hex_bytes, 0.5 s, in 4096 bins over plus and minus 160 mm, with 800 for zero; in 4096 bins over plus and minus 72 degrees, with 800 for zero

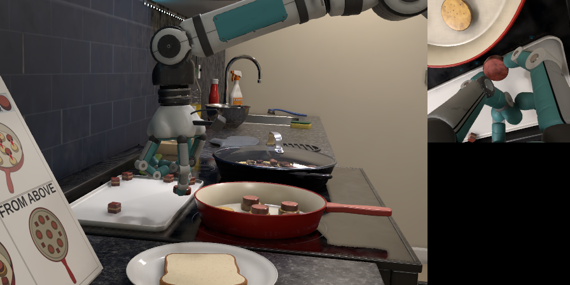R -56 218 925, 7 100 0, -100 7 3, 39, tips 0 28 100, 22 -6 147, 16 22 108, -16 22 108, -21 -6 147. Base. Camera 282, 1 15 99, 100 -4 0

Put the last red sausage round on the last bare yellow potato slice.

7D56456F17EC7F7768C0C800800800800800800800800800800800800800800800800800800
